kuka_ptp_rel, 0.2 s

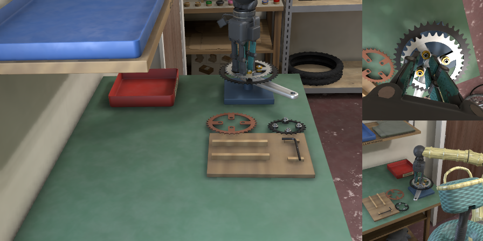R joints 132 62 57 104 -71 -91 -84, 694 -410 105, 0 0 -100, -86 -51 0, 23. Torso joints 453. Camera 1052 818 667, -11 -86 -51, -99 16 -6

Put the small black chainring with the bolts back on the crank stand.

PTP_REL {A1 0.68, A2 -0.34, A3 0.13, A4 -0.48, A5 0.59, A6 -0.69, A7 -0.16}
